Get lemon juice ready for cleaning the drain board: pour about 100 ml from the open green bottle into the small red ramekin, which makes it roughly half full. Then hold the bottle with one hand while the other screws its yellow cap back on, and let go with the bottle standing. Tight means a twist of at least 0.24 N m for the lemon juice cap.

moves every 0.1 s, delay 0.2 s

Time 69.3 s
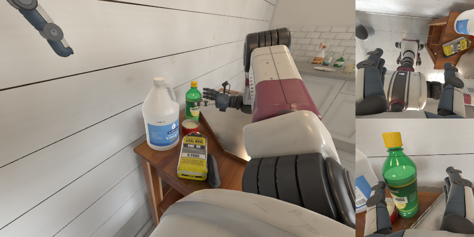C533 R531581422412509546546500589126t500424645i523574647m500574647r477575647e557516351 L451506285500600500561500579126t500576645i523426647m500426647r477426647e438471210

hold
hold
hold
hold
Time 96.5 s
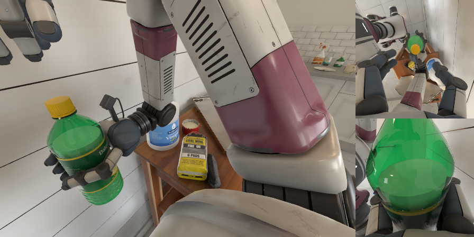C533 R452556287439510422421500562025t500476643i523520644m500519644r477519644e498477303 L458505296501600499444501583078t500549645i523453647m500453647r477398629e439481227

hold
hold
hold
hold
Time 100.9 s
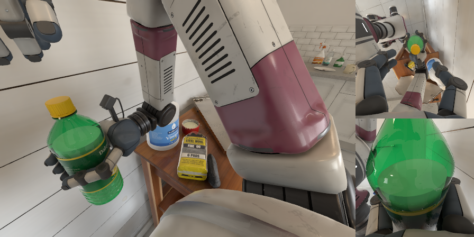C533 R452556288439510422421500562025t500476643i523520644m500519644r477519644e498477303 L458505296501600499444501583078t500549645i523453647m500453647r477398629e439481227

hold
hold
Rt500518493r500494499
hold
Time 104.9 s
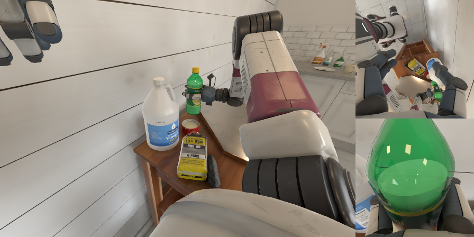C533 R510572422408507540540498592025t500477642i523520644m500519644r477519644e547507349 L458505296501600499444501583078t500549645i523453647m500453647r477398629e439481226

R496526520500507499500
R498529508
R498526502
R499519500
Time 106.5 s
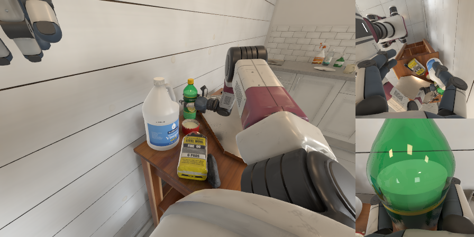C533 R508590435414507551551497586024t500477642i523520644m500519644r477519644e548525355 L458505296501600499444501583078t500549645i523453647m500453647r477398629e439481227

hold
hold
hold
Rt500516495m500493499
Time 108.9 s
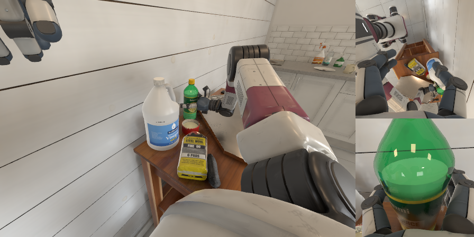C533 R512590433414508550551499586120t500431645i523571645m500569646r477567647e549523355 L458505296501600499444501583078t500549645i523453647m500453647r477398629e439481227

R526484484m500499500
R528483483
R528483484
R528483484
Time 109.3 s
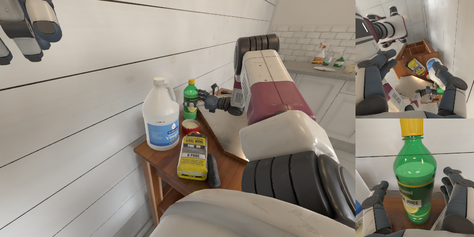C533 R521584427414507551551499586119t500431645i523568646m500567647r477567647e552519353 L458505296501600499444501583078t500549645i523453647m500453647r477398629e439481227

R527484484
R525485485
R520488488
R513492492
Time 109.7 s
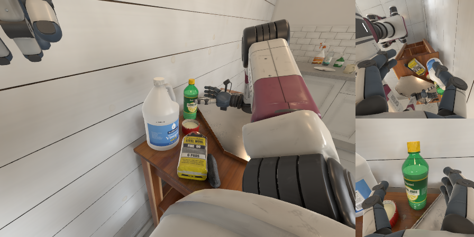C533 R534577420414507551551499586119t500431645i523568647m500567647r477567647e555511349 L458505296501600499444501583078t500549645i523453647m500453647r477398629e439481227

R507496496
R503498499
hold
hold
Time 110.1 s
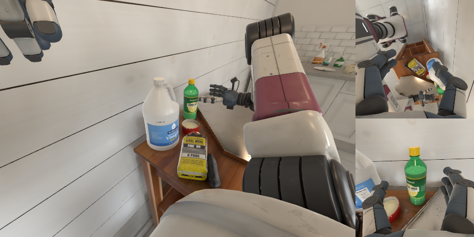C533 R538574417414507551551499586119t500431645i523568647m500567647r477567647e555509348 L458505296501600499444501583078t500549645i523453647m500453647r477398629e439481227

hold
hold
hold
hold
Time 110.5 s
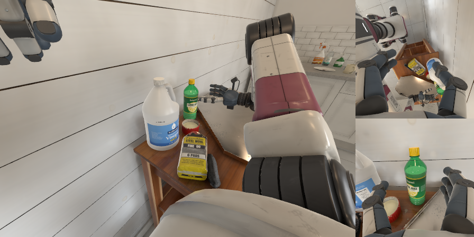C533 R538574417414507550551499586119t500431645i523568647m500567647r477567647e555509348 L458505296501600499444501583078t500549645i523453647m500453647r477398629e439481227

hold
hold
hold
hold
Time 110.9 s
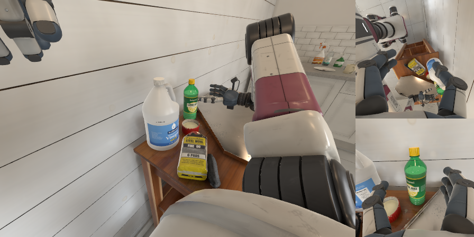C533 R538574417414507550551499586119t500431645i523568647m500567647r477567647e555510348 L458505296501600499444501583078t500549645i523453647m500453647r477398629e439481227

hold
hold
hold
hold
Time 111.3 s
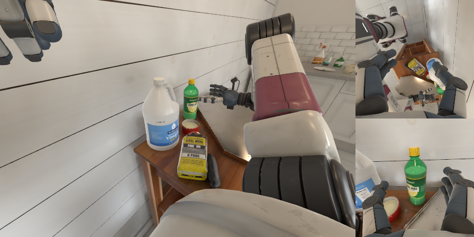C533 R538574417414507550551499586119t500431645i523568647m500567647r477567647e555510348 L458505296501600499444501583078t500549645i523453647m500453647r477398629e439481227

hold
hold
hold
hold
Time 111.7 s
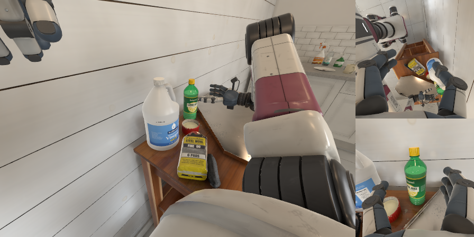C533 R538574417414507550551499586119t500431645i523568647m500567647r477567647e555510348 L458505296501600499444501583078t500549645i523453647m500453647r477398629e439481227

hold
hold
hold
hold
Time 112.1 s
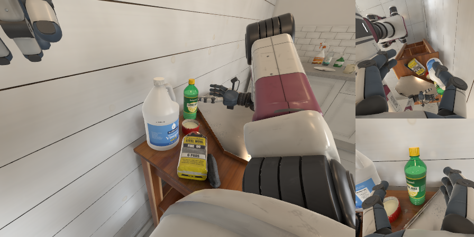C533 R538574417414507550551499586119t500431645i523568647m500567647r477567647e555510348 L458505296501600499444501583078t500549645i523453647m500453647r477398629e439481227

hold
hold
hold
hold
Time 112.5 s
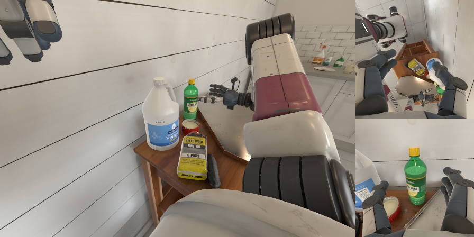C533 R538574417414507550551499586119t500431645i523568647m500567647r477567647e555510348 L458505296501600499444501583078t500549645i523453647m500453647r477398629e439481227

hold
hold
hold
hold
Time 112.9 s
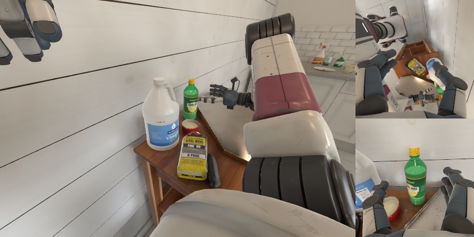C533 R538574417414507550551499586119t500431645i523568647m500567647r477567647e555510348 L458505296501600499444501583078t500549645i523453647m500453647r477398629e439481227

done
